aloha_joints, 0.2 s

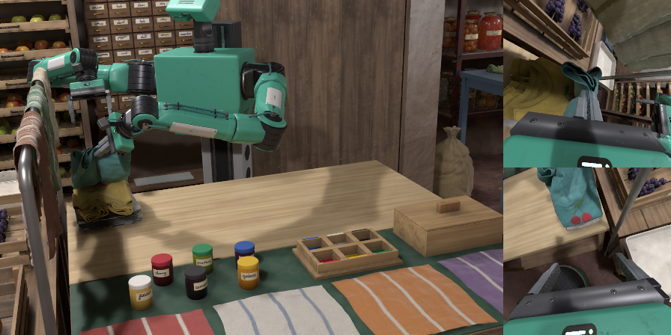R joints 108 83 -83 144 -84 75 -144, 409 -271 1012, 44 30 -85, 48 -87 -6, 110. L joints 78 16 -65 73 110 -68 13, 672 -90 985, -10 -80 -59, -56 -45 70, 3. Torso joints 519. Base. Camera 2066 816 1462, -90 -29 -32, -30 95 -4
[1.364, 0.283, -1.129, 1.275, 1.924, -1.191, 0.224, 0.03, 1.888, 1.445, -1.453, 2.505, -1.466, 1.302, -2.517, 1.00, 0.519, 0.000, 0.000, 0.000]

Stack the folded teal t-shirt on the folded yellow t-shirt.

[1.343, 0.270, -1.115, 1.216, 1.953, -1.217, 0.175, 0.00, 1.888, 1.445, -1.453, 2.505, -1.467, 1.301, -2.518, 1.00, 0.519, 0.000, 0.000, 0.000]
